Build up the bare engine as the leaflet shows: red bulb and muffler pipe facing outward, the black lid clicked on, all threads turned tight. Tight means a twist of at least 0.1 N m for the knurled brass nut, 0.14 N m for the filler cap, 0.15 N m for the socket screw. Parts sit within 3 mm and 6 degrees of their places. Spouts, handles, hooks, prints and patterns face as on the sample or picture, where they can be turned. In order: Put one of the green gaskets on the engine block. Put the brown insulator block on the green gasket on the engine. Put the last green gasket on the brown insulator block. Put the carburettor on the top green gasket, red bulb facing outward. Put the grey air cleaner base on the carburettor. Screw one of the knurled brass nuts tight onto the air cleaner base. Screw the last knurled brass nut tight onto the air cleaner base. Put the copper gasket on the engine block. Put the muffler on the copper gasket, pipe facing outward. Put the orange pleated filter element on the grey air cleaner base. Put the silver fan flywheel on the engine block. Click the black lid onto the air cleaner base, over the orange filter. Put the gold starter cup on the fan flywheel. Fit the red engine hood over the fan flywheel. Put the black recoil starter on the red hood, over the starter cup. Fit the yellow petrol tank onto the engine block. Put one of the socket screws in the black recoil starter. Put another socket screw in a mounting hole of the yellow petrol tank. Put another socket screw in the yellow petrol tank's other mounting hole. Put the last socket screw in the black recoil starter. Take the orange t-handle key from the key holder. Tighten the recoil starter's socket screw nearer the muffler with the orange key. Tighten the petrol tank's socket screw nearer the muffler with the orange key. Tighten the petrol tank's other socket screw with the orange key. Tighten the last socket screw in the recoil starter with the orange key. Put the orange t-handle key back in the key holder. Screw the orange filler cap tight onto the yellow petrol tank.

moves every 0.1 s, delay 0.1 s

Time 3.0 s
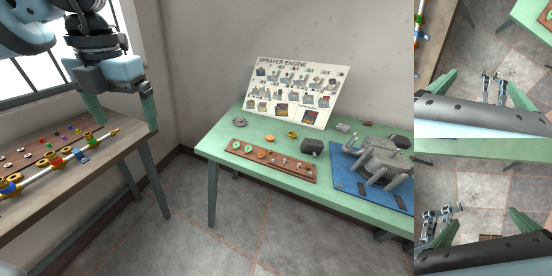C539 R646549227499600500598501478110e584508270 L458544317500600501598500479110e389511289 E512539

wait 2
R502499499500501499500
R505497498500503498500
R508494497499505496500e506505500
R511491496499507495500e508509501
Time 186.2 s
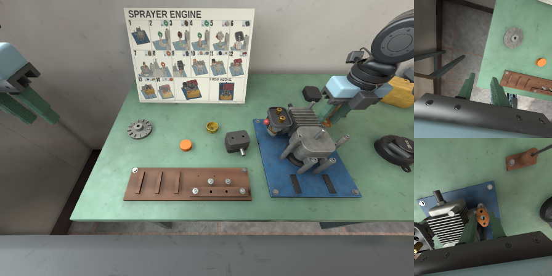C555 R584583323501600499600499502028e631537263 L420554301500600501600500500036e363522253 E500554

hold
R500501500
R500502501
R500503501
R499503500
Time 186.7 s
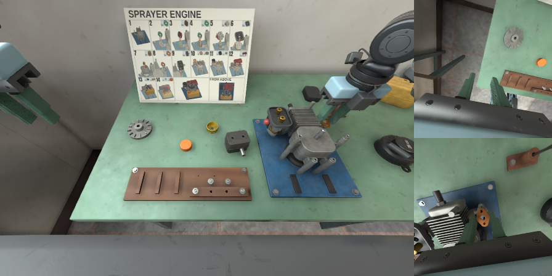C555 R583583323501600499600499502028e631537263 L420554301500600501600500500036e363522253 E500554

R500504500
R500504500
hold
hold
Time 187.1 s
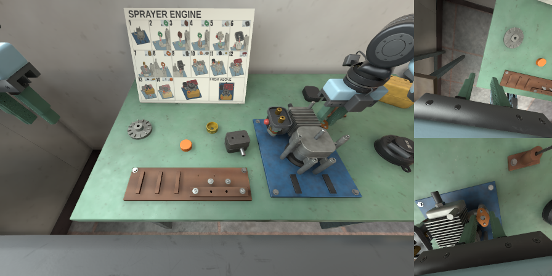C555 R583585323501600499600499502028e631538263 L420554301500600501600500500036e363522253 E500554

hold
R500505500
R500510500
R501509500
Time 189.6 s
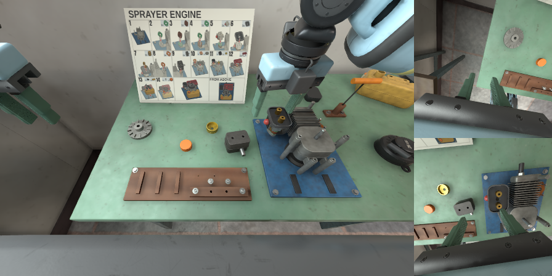C555 R535567315501600500599499516074e605528287 L420554301500600501600500500036e363522253 E500554

R470538496500497501500e480513511
R483533497e489513506
R492521498e495511503
R497510499
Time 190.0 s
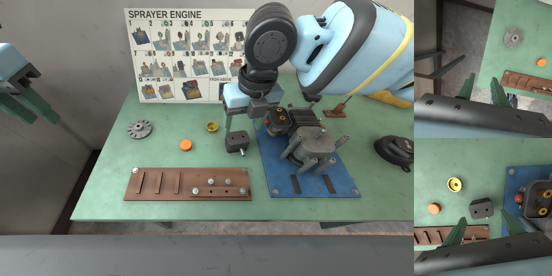C555 R522580312501600500598499521074e596533292 L420554301500600501600500500036e363522252 E500554

hold
hold
hold
R500508500
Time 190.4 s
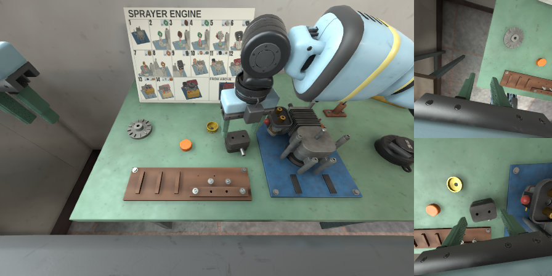C555 R521582312500600500598500521074e596534293 L420554300500600501600500500036e363521252 E500554

R500516500
R501519500
R500517501
R500512500
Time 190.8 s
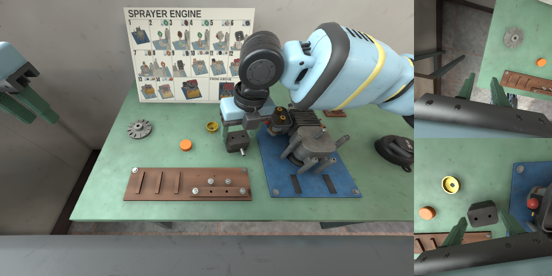C555 R521589312500600500598500521074e596537293 L420554300500600501600500500036e363521252 E500554

R500507500
R500504500
hold
R500500500
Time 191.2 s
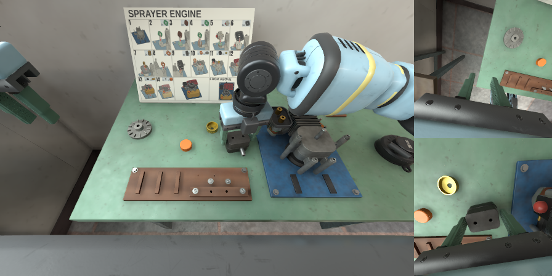C555 R521592312500600500598500521074e596539293 L420554300500600501600500500036e363521253 E500554

R500500500500500499460
R500500500500500499460
R500500500500500500460
R500499500500500501490
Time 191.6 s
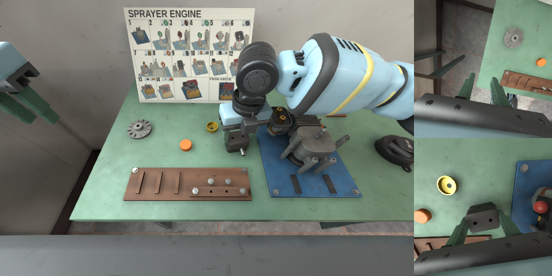C555 R521592312501600500598499521063e596539293 L420554300500600501600500500036e363521253 E500554

R500499500500500500490
R500500500500500500490
hold
hold
hold
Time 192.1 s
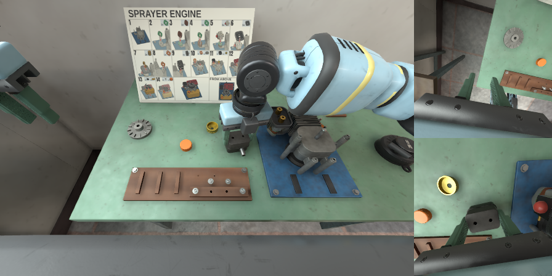C555 R521592312500600500598500521063e596539293 L420554300500600501600500500036e363521253 E500554

hold
R501487500500501500500
R503473500500503500500
R509458501500508500500
R516448503500513500500e512473493
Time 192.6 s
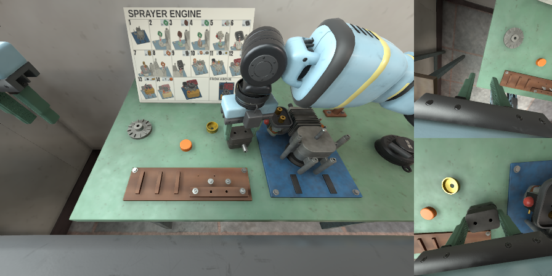C555 R522584312500600500599500517063e596537292 L420554300500600501600500500036e363521252 E500554

R522445504500517500500e513469491
R525449504500520500500e516473488
R533464505500527500500e521481485
R540479506500533500500
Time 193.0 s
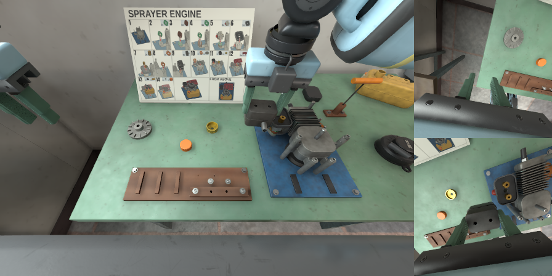C555 R532562314500600500599500489063e602525289 L420554300500600501600500500036e363522252 E500554

R545492507500535500500
R545498508500535500500
R545499508500536500500
R545499508500536500500
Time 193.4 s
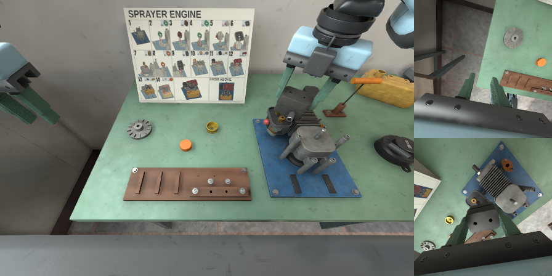C555 R551559318500600500580500440063e614524280 L420554301500600501600500500036e363522252 E500554

R545500507500536500500e523501478
R544500507500536500500e520500479
R544500508500536500500e517501481
R543505507499534499500e515505483
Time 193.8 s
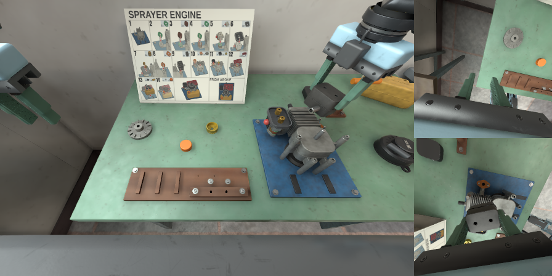C555 R571559321500600500536500407063e624525271 L420554301500600501600500500036e363522252 E500554

R533523505500526499500e513511486
R520540503500516500500e511514488
R509536502500507500500e507512493
R503523501
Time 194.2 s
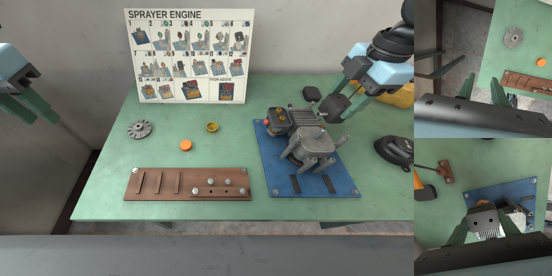C555 R583571323501600499502499400063e630529264 L420554301500600501600500500036e363522252 E500554

R499511500
R499505500
hold
R499504500500500499500
hold
